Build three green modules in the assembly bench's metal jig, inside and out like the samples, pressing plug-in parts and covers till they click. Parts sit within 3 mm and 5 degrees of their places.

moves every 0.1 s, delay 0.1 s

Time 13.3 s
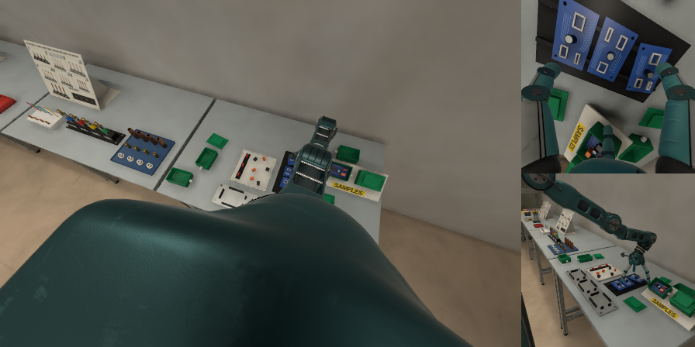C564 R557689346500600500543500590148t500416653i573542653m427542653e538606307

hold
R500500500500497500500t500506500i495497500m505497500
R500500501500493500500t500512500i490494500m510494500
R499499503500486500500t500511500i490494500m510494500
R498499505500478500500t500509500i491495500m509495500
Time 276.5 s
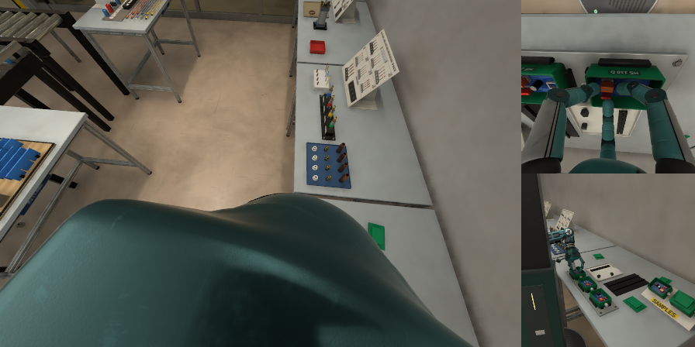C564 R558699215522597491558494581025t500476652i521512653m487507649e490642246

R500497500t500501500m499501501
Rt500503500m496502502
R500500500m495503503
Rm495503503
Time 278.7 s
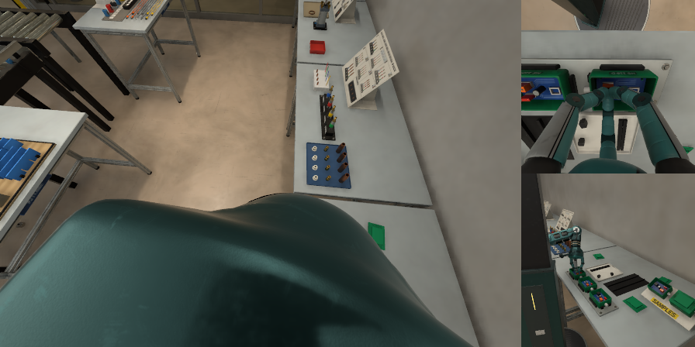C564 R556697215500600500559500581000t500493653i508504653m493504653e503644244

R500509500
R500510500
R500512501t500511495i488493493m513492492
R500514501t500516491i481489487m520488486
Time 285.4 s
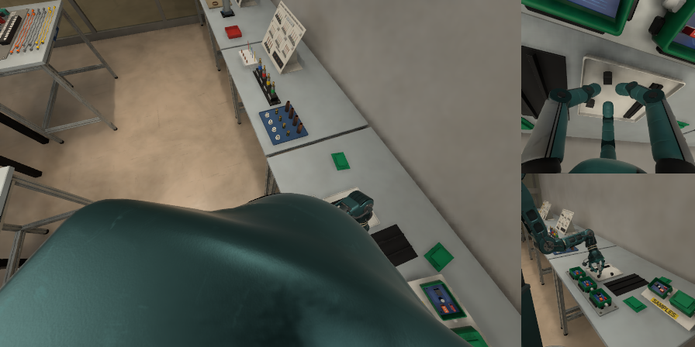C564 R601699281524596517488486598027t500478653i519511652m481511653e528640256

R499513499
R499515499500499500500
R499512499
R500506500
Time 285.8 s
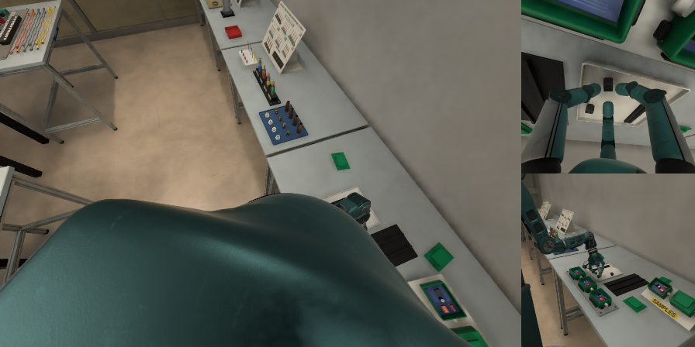C564 R601704281524596517488486598027t500478653i519511652m481511653e528640255

R500502500
hold
hold
Rt500505500i496497500m504497500
hold
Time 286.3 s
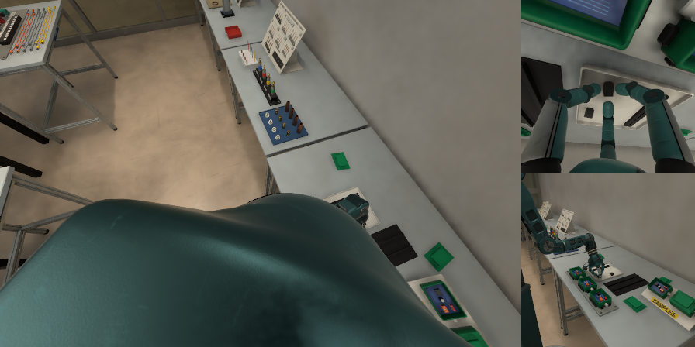C564 R601705281524596517487486598027t500478653i519511652m481511653e528640255

Rt500505500i496497500m505497500
Rt500501499i498499499m502499499
Rt500504498i494497497m505497497
Rt500506497i493496496m506496496
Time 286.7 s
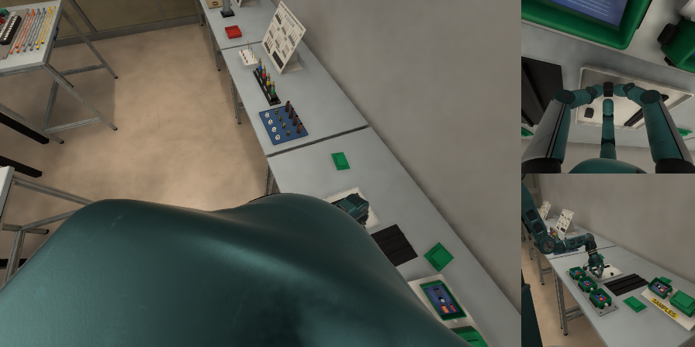C564 R600705281524596517487486598018t500483652i515509652m486508652e528640255

hold
Rt500505498m503498499
hold
hold
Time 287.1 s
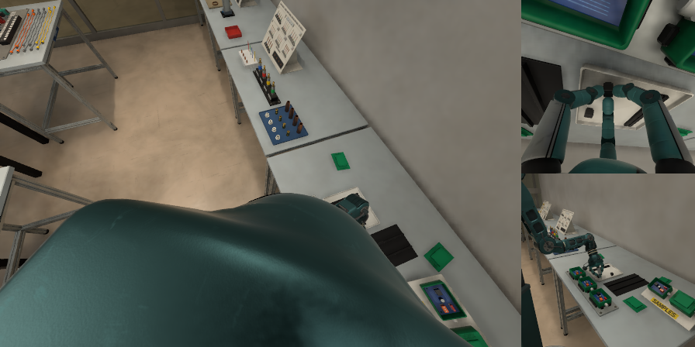C564 R600705281524596517487486598012t500484652i514508652m491505649e528640255

hold
hold
R500499500
R500497500
R500494500
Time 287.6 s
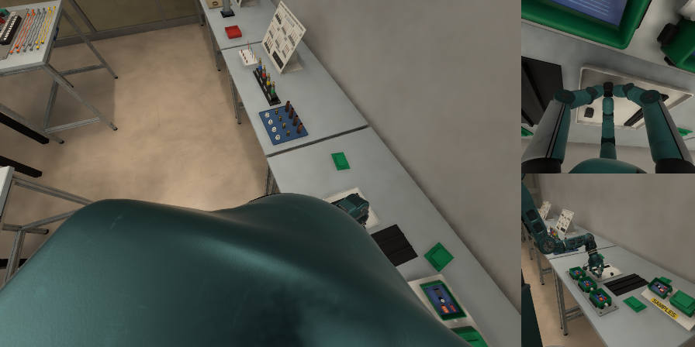C564 R601705281524596517487486598012t500484652i514508652m491505650e528640255

R500489500
R500487500
R500488500
R500492500
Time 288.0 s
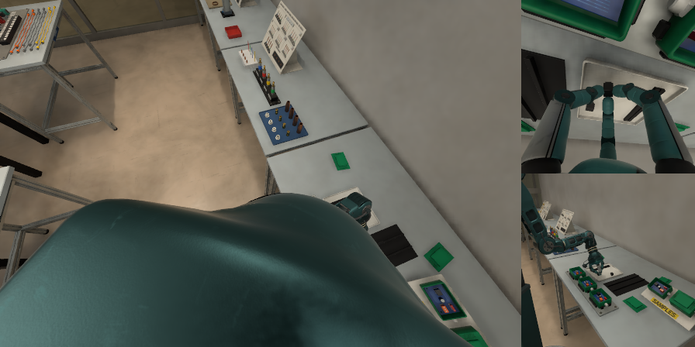C564 R601701281524596517487486598012t500484652i514508652m491505650e528640255

Ri495496498
R500499500
hold
Ri495496497m501499499
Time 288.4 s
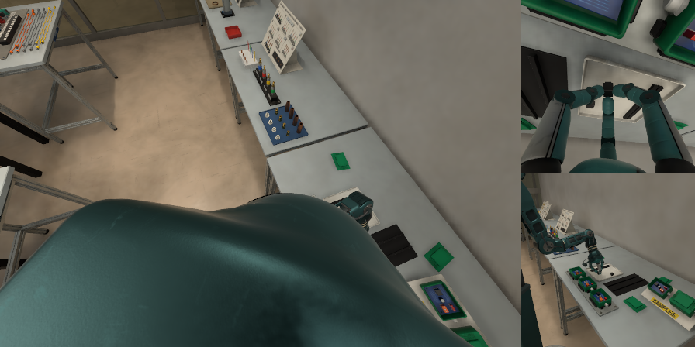C564 R600699280524596517487486598012t500484652i514508652m491505650e527640255

R498499501500499500500i495496497
R496497502500496500500i495496497
R491493505501490500500i496496498
R483488508501482499500i496495498
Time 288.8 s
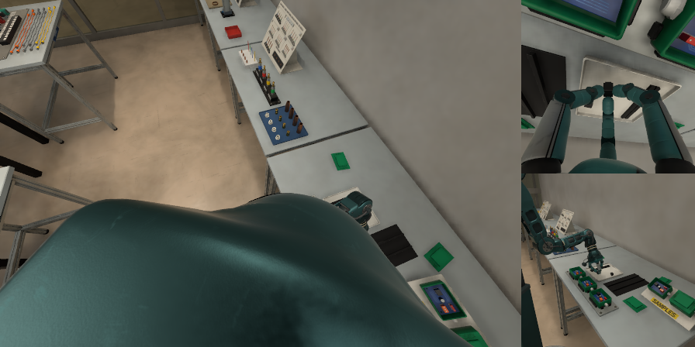C564 R599698281523596518483486598012t500484652i514508652m492505649e527641255

R477486510501476499500i496495497
R474486512502473499500i495495497
R474490513502472500500i495495497
R474495513502471500500i496495497
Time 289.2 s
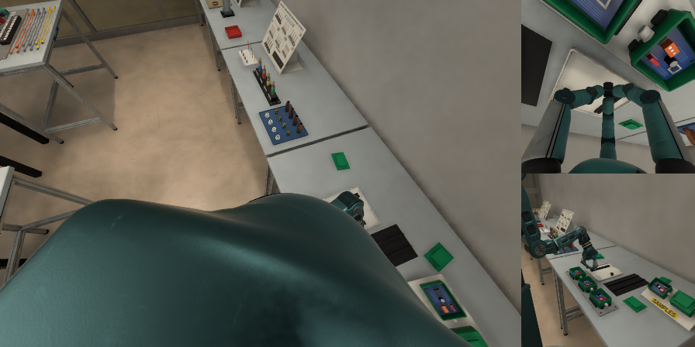C564 R590693286516595527451484586011t500484652i514508652m492505649e518643251

R474499514502471500500i496495497
R473500514502471500500i496495497
R474500513502471501500i496495498
R474500513502472501500i496495498
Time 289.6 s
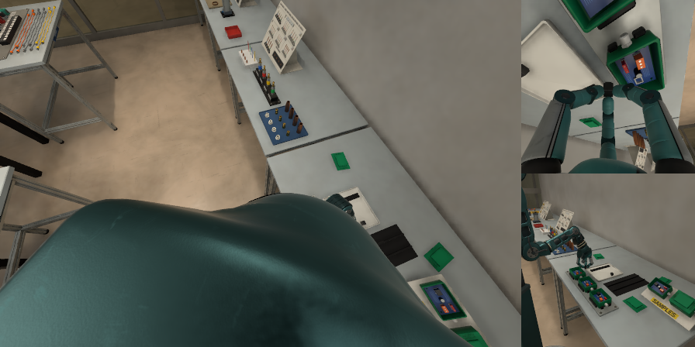C564 R578692292503594533420483558011t500484652i514508652m492505649e510644246

R474501513502473501500i496495498m499500500
R476503512502474501500i496494497
R482506510502479501500i496494497
R488512507502486501500i496494497
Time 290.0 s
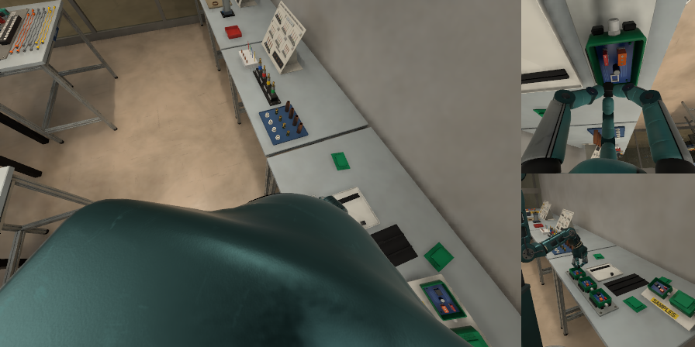C564 R568693297489594533405480523012t500484652i514508652m491505649e506644242

R493515503501493500500i496494497
R497512501i496494497
R500507500500500500500i496494497
Ri496494498
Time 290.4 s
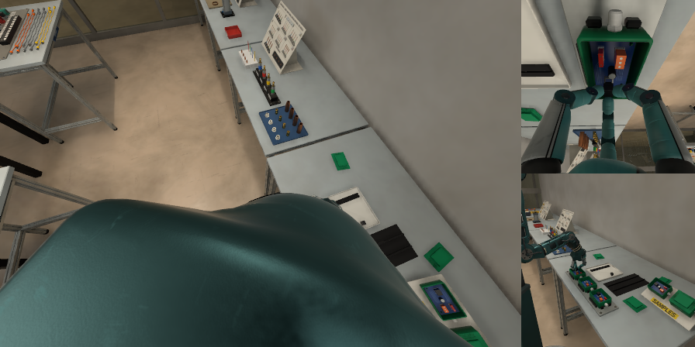C564 R565698299485593533403480514012t500484652i514508652m491505649e504644241

Ri496494498
R500500500i496494498
Rt500505498i495494497
Ri495494497
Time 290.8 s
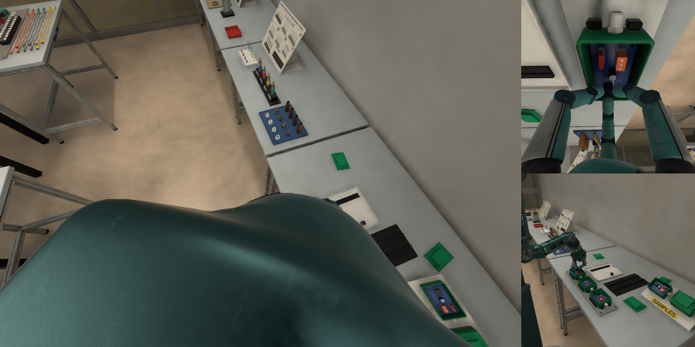C564 R565698298485593533403480514012t500484652i514508652m491505649e504644241

Ri495494497
Ri495494497
Ri495494497
Ri495494497
Ri495494497
Ri495494497
Ri495494497
R499502501i495494497
R498503502i495494497
R498503502i495494497
R499503501i495494497
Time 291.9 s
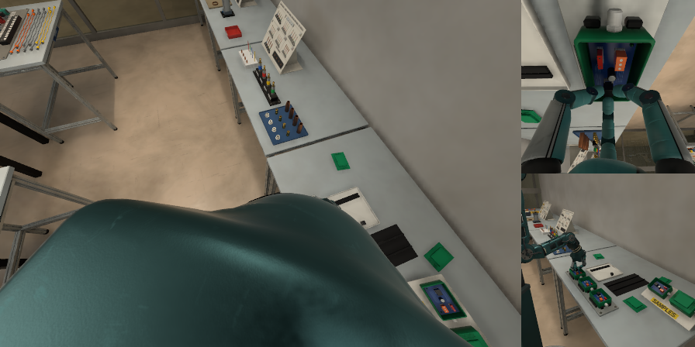C564 R564699299485593533403480514012t500484652i514508652m491505649e504644241

R500503500i495494497
R500502499i495494497
Ri495494497
Ri495494497
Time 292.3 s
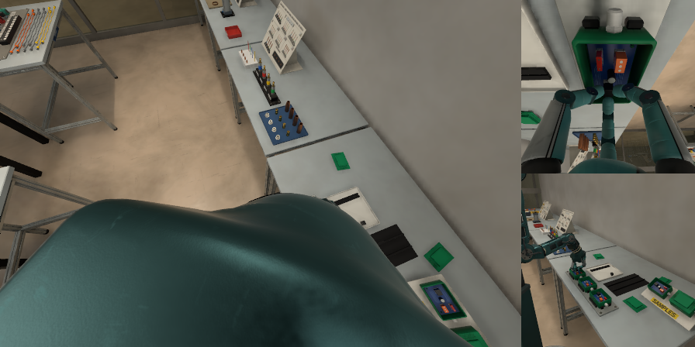C564 R564700299485593533403480514012t500484652i514508652m491505649e504644241

Ri495494496
Ri495494496
Ri495495497
Rt500504499i496494498m500500501
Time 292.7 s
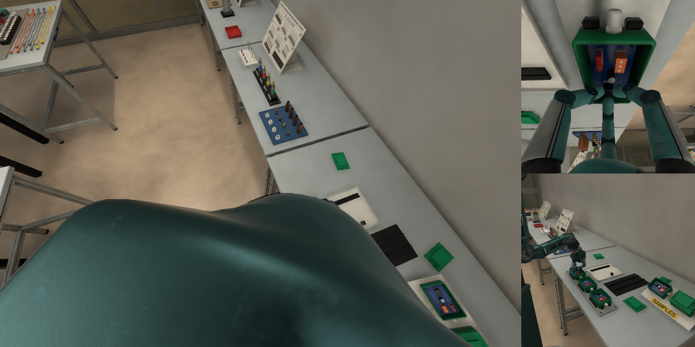C564 R564700299485593533403480514012t500484652i514508651m491505649e504644241

Ri496494498
Rt500505498i495494497
Ri495494497
Ri495494497
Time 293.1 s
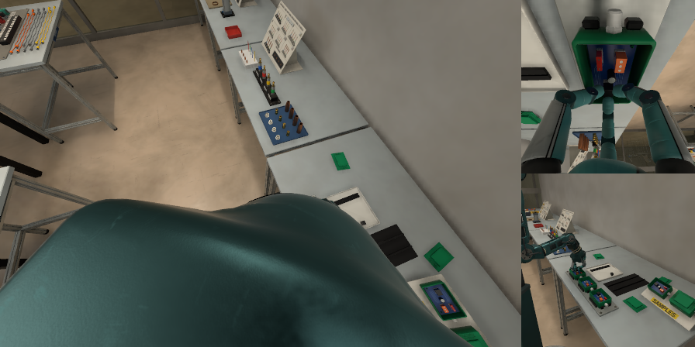C564 R564700299485593533403480514012t500484652i514508652m491505650e504644241

Ri495494497
Rt500502499i498497499
Rt500499500i499500500
Ri501500500m499501500
Rt500499500i501501500m498501500
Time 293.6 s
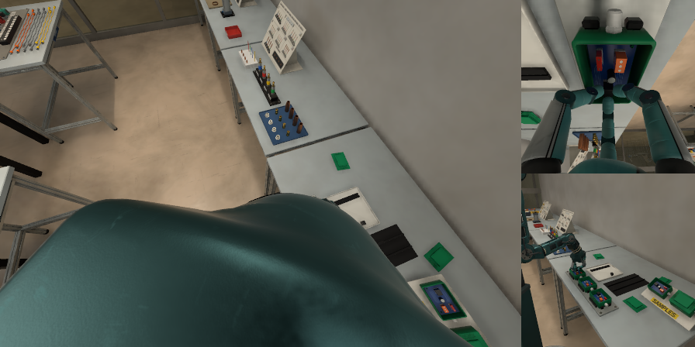C564 R564700299485593533403480514013t500484652i515509652m491505650e504644241

Rt500498500i502501500m497502500
Ri502501499
hold
Rt500498500m497502501
